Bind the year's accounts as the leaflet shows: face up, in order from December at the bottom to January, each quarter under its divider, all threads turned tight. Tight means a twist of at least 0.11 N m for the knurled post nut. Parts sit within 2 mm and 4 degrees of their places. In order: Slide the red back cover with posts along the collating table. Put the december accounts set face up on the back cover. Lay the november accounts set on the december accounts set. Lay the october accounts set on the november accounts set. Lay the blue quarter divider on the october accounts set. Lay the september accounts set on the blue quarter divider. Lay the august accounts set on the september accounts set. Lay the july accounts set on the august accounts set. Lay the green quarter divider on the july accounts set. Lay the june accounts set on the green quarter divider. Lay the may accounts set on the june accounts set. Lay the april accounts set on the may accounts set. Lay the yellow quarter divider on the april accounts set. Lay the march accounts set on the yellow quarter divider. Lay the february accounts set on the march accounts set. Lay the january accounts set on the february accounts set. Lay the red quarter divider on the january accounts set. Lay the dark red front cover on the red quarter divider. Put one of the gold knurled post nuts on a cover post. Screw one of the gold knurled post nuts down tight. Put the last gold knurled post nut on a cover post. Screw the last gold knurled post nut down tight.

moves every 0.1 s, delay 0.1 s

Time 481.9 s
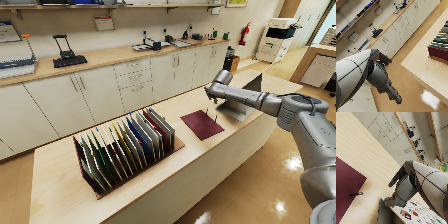C538 R566621445530594515463497593023t513515634i517560636m507547580r489544571e602567335 L356553290500600500525500403104t509510633i525388635m506387635r489387631e347561201 E486538

R452488515504498503500t501508500e469500515
R449496515505498503500t501507500
R449500515505498503500t501507500
R449500515505498503500t501506500
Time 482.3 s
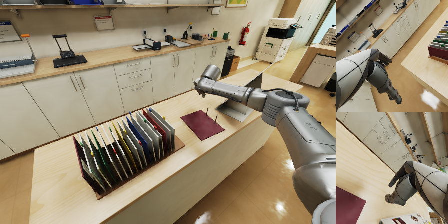C538 R548619451526594520462491592014t514523634i517560636m507547580r489544571e588569340 L356553290500600500525500403104t509510633i525388635m506387635r489387631e347561200 E486538

R449500515505498503500t501506500
R449500515505499503500t501506500
R453500513504499502500t501505500
R460501511503499501500t501505500
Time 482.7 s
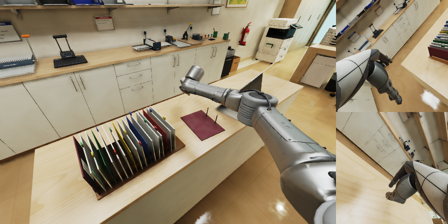C538 R525620459522594526460484590006t515531634i517560636m507547580r489544571e570572345 L356553290500600500525500403104t509510633i525388635m506387635r489387631e347561200 E486538

R473499508t501505500
R484499504t501505500
R494499502t501504500
Rt501504500
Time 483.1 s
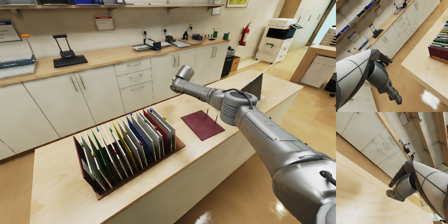C538 R518620461522594527460483590001t516537634i517560636m507547580r489544571e559572346 L356553290500600500525500403104t509510633i525388635m506387635r489387631e347561200 E486538

R501500499t501504500
Rt501504500
R501499498t501504500
Rt501503500
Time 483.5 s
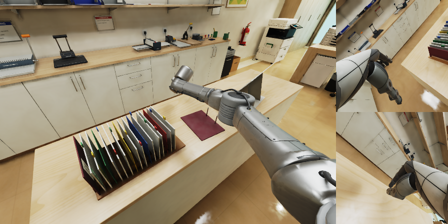C538 R518620461522594527460483590000t517542634i517560636m507547580r489544571e558572346 L356553290500600500525500403104t509510633i525388635m506387635r489387631e347561200 E486538

Rt501503500
Rt501503500
R503499498t500505499i501493498 L503499499
R504500498t502521491i504477490m500500497r500500498 L504498499
